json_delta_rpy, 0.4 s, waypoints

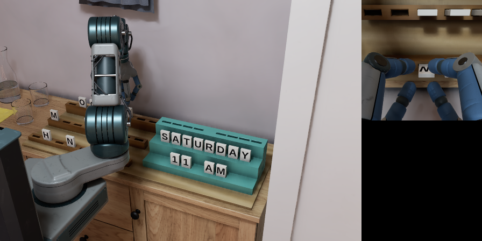R 579 90 157, 2 0 -100, 70 71 1, 32, tips 0 -26 157, 26 0 158, 0 25 157, -25 0 157. Base. Camera -654 -722 917, 78 36 -51, 42 -91 -1

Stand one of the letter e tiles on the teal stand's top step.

{"arm": {"position": {"x": 32.8, "y": 66.5, "z": -9.8}, "rotation": {"roll": -0.1, "pitch": 0.7, "yaw": 0.3}, "thumb": {"thumb_x": 0.0, "thumb_y": 0.7, "thumb_z": 0.2}, "index": {"index_x": -0.1, "index_y": 0.0, "index_z": 0.0}, "middle": {"middle_x": 0.0, "middle_y": -0.3, "middle_z": -0.1}, "ring": {"ring_x": -0.4, "ring_y": 0.0, "ring_z": 0.1}}}
